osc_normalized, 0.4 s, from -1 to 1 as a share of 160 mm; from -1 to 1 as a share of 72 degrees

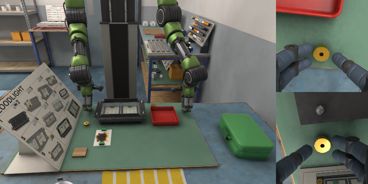R 385 -148 801, 0 0 -100, 100 0 0, 27, tips 0 -22 145, 12 21 146, -12 22 146. L 411 361 800, 0 0 -100, -100 -1 0, 28, tips 0 23 146, 12 -22 147, -12 -22 147. Base. Camera 1183 70 1347, -87 4 -50, 5 100 1

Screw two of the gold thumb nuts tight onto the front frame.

[-0.002, 0.002, -0.029, 0.000, 0.000, 0.000, 0.56, 0.000, -0.014, 0.007, 0.000, 0.008, 0.007, 0.000, 0.008, 0.006, -0.002, -0.001, -0.031, 0.000, 0.000, 0.000, 0.56, 0.000, 0.000, 0.000, 0.000, 0.000, 0.000, 0.000, 0.000, 0.000, 0.000, 0.000, 0.000]
